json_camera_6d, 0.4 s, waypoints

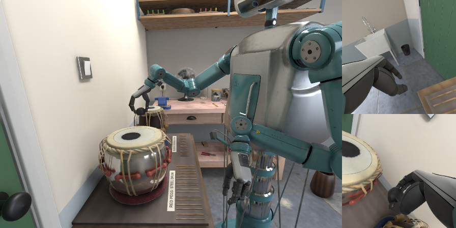R -164 -20 887, 3 96 28, -98 8 -16, 41, tips 14 18 124, 21 74 125, 4 74 125. L 176 253 509, -31 92 22, -11 -27 96, 11, tips 15 -29 125, 15 -65 126, 6 -44 74. Base. Camera 526, -3 -96 -27
{"right": {"position": [-0.164, -0.020, 0.887], "rotation": [0.181, 0.267, -0.947, -0.983, 0.082, -0.164], "gripper": 0.041, "thumb": [0.014, 0.018, 0.124], "index": [0.021, 0.074, 0.125], "middle": [0.004, 0.074, 0.125]}, "left": {"position": [0.176, 0.253, 0.509], "rotation": [-0.943, -0.275, -0.187, -0.112, -0.266, 0.958], "gripper": 0.011, "thumb": [0.015, -0.029, 0.125], "index": [0.015, -0.065, 0.126], "middle": [0.006, -0.044, 0.074]}, "base": [0.000, 0.000, 0.000]}

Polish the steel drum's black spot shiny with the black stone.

{"right": {"position": [-0.170, 0.011, 0.788], "rotation": [0.278, 0.251, -0.927, -0.960, 0.105, -0.259], "gripper": 0.026, "thumb": [0.020, 0.059, 0.110], "index": [0.020, 0.047, 0.117], "middle": [0.005, 0.060, 0.121]}, "left": {"position": [0.176, 0.253, 0.509], "rotation": [-0.943, -0.274, -0.187, -0.112, -0.269, 0.957], "gripper": 0.010, "thumb": [0.015, -0.029, 0.125], "index": [0.015, -0.065, 0.126], "middle": [0.006, -0.044, 0.075]}, "base": [0.000, 0.000, 0.000]}
